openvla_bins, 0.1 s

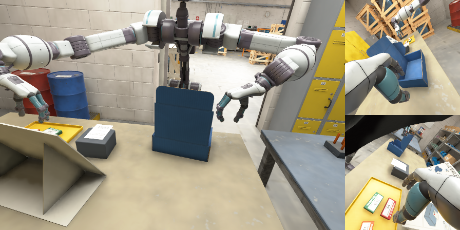R -569 -1 742, -6 90 44, 96 17 -21, 95, tips 21 1 153, 30 116 155, 6 116 154. L 239 9 774, -24 89 39, 95 13 28, 56, tips 21 -20 153, 30 -96 155, 6 -96 155. Base. Camera 498, 6 -90 -44

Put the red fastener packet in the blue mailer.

126 142 135 128 128 128 203 128 128 128 128 128 128 128 128 128 128 128 128 128 128 128 120 128 128 128 128 128 128 128 128 128 128 128 128
